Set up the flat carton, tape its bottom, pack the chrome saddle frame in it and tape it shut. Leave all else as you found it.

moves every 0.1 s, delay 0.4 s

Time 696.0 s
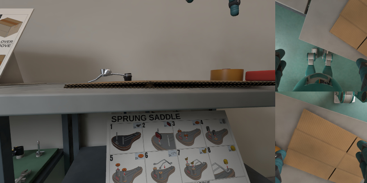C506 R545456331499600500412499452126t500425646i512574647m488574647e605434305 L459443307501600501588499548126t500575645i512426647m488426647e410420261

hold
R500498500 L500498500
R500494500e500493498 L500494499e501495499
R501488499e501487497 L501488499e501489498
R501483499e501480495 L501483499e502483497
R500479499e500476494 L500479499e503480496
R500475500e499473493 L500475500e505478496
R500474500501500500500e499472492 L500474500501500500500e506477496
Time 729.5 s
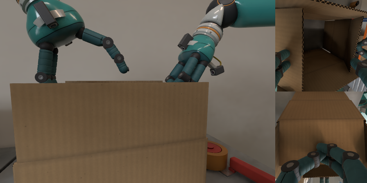C506 R516508326444582485525500403000t500501642i512500645m488502644e616469300 L481503315549587512584450521111t500563645i512435646m488435646e407470249

R493514498501500494500i500482489m500483490 L512522503498500510500i500506501m500507501
R498513499501500495500t500523483i500481489m500482489 L510520502498500511500
R505510501 L508518502497500511500
R513507503500500498500 L506515502497500512500i500505501m500503501
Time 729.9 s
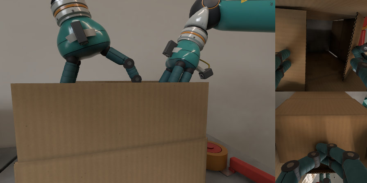C506 R511514325453588488525500403000t500502642i512499644m488502644e609473307 L487511317534594508591465523110t500563645i512436647m488436646e417468255

R518504504i500483490 L506512502497500513500i500505501
R520501505t500522484m500482490 L505510501497500513500m500498500
R520494505t500520485i500485491m500484491 L503510501497500510500
R521486505t500520486 L501508500498500505500m500498500
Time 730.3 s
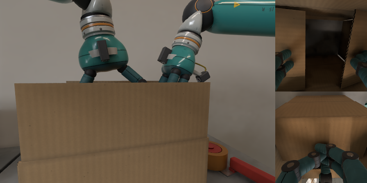C506 R511517325458590490525501403000t500502642i512497643m488501644e606475309 L490519318517598504595482524107t500563645i512438647m488441647e428466260

R522477506499500501500t500516489i500489494m500488493 L500506500t500501501i500501501
R523470506499500503500t500494500i500510502m500507501 L500505500i500501501m500498500
R521468505499500504500t500491502m500506502 Li500499500
R516470505498500505500t500477504i500520503m500518503
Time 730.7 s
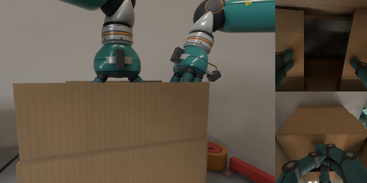C506 R518517326459591490525500403000t500503642i512497643m488501644e611472305 L491521318501600500597499525105t500563645i512440647m488440647e439464263

R508477503498499505500t500472504i500524503m500522502 L500504500
R498484500t500467505i500531505m500527502 Lt500501499i500499499
R490489499t500468501i500532501m500530500 Li500498499m500500499
R485493498t500469500i500533500m500530500
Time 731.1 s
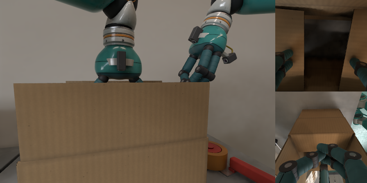C506 R528503329455588489525500403000t500500641i512501643m488505644e617464298 L491522318500600500597500525106t500563646i512440647m488438647e440464264

R484496497t500470499i500533499m500530499
R484497496t500472499i500526500m500529499 Lt500501500i500498500
R485497496t500473496i500525497m500528496
R485497496t500475492i500528491m500528491e491500508 Lt500502500i500498500
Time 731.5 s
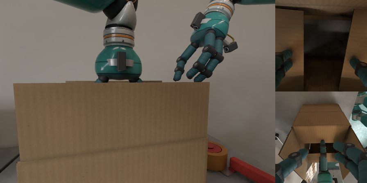C506 R527496329452587487525500403058t500461646i512535647m488537647e617463298 L491522318500600500597500525107t500563645i512439647m488438647e440464264

R487498498t500475486i500531485m500528486
R493499499t500477484i500528484m500525485 Li500498500
Rt500483487 Li500497500
Rt500491492
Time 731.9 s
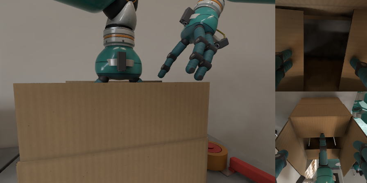C506 R521495327452587487525500403121t500429645i512566647m488569646e613465302 L491522318500600500597500525107t500563645i512439646m488438646e440464263

hold
R499507500
R497520498
R494529496
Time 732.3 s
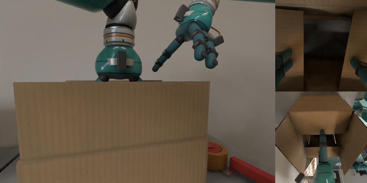C506 R517494326452587487526500403126t500401629i512600631m488600631e611465304 L492522318500600500597500525108t500564645i512438647m488438646e440464264

R492531496 Lt500500499
R490529496
R488529497i500496503 Lt500499500
R486530496500500502500
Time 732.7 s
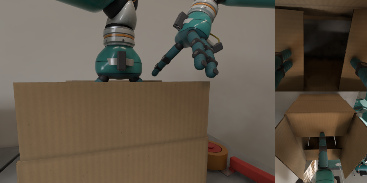C506 R516500326452587487525500403126t500398626i512602629m488602629e611466304 L491522318500600500597500525109t500564645i512438647m488438646e440464264

R486531496499500505500i500496503
R487532496497500508500i500498501 Li500499500
R486533495496500509500
R489526496497500508500i500501499 L499493500t500494501i500505500m500505500
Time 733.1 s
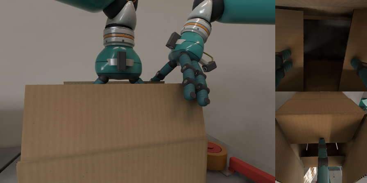C506 R512510324451587488525500403126t500398625i512603628m488602629e610470306 L491522318500600501597500525109t500564645i512437647m488438646e440464264

R494516498498500505500 L497474500
R497508499i500503498 L496460500
R498505499499500502500i500503498 L497456500t500490501i500508501m500509501
Ri500503498 L499465499502502500500t500501499i500501500m500500501
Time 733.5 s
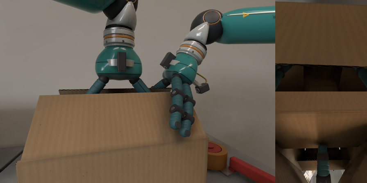C506 R506520323443581486525501403126t500398625i512599631m488602629e610476306 L492522318500600500597500525109t500564645i512437647m488439646e440464264

R499504500499500503500 L500480499507506500500t500496501i500507501m500505501
R499505500498500504500i500501499 L501490499511509500500t500504500i500498500m500497500
R499505499498500504500 L502495500514510500500t500502500
R500504499498500504500 L504497500515510500500
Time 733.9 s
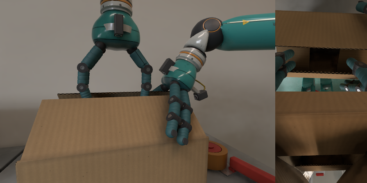C506 R505522322441580486525501403126t500398625i512602629m488602629e610478306 L490506318500600501597500524092t500555646i512444647m488446647e440457262

R500504500499500505500 L506498501514511500500t500501499
R500505500499500505500 L507500501514511500500
R500505500498500505500 L507501501515511500500
R500504500498500505500 L506502501515510500500
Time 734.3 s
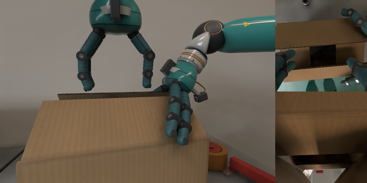C506 R505522322439577484525500403126t500398625i512603628m488602629e611478305 L491501318501598518599497511096t500558646i512444647m488444647e435452260

R500504500498500505500 L505502501514510500500
R500505500498500505500 L506503501514511500500
R500505500498500505500i500499500 L507504501514511500500
R501505500498500505500i500499500 L507505501514511500500e488503495
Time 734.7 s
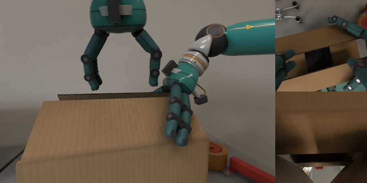C506 R505521322435574484525501403126t500398625i512603628m488602629e612479304 L494501319505592539600497494097t500558645i512443647m488444647e428452257

R501505500498500505500i500501499 L506505501515511500500
R500504501498500505500 L505506501514510500500
R499505501498500505500 L504509501512509500500
R499505500498500505500i500503498 L504512501510507500500
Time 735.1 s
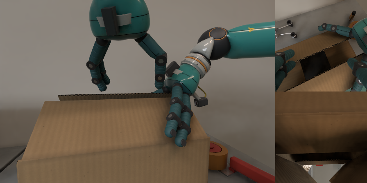C506 R505521322432571483525501403126t500398625i512601630m488602629e614479303 L497502319512581557597501478097t500558645i512443647m488444647e422453255

L505518502505504500500
R504500501499500502500 L506524502
R512491503500500500500 L504529501m500501500
R521482506501500497500i500499501 L502531500
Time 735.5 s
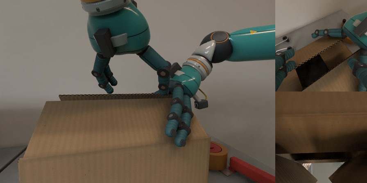C506 R504521322429568482525500403126t500398625i512602629m488602629e615480302 L500504320521569569593507465097t500558645i512443647m488444647e417456253

R527479508501500495500i500498501 L500530500m500504501
R532479510501500494500 L500525500m500505501
R537481510502500492500 L499521500
R531485508502499493500 L499517500m500506501
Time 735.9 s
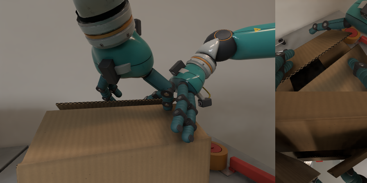C506 R507520323429568482525500403126t500398625i512604627m488602629e616479301 L501511320523566571592509462100t500559645i512443647m488440646e417463255

R516492505 Lt500501501
Lm500507502
hold
Lm500508502
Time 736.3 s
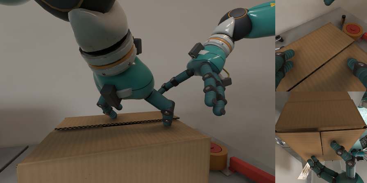C506 R522510327436576484525501403126t500398625i512601629m488602629e621467295 L502519321523566572593508463099t500557645i512443647m488440646e418468256

Lt500501500
Lm500508501
hold
Lm500509501
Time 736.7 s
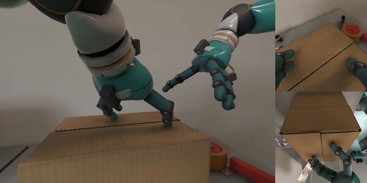C506 R525509327438577484525500403126t500398625i512601630m488602629e622465293 L502519320524565572593507463099t500558646i512443647m488441646e417469256

Lt500501500
hold
Lm500509501
R503500502t500503503i500496502m500496502
R518498506t500512510i500487508m500487508
R535496511t500512510i500487508 Lm500509501
R536496511501499499500t500512510i500488508m500488508
R529498510503497499500t500511508i500488508m500490506
